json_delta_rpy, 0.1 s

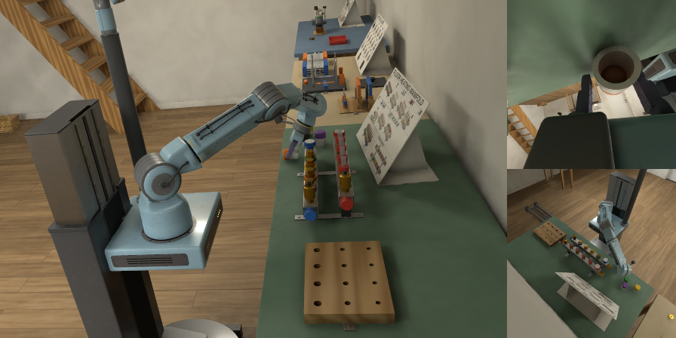R 407 473 840, -51 -15 -85, -1 -98 18, 50. Base. Camera 536 -1172 1591, -15 89 -44, 99 11 -11

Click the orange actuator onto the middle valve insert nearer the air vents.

{"arm": {"position": {"x": -0.1, "y": 0.1, "z": 6.6}, "grip": 0.70}}
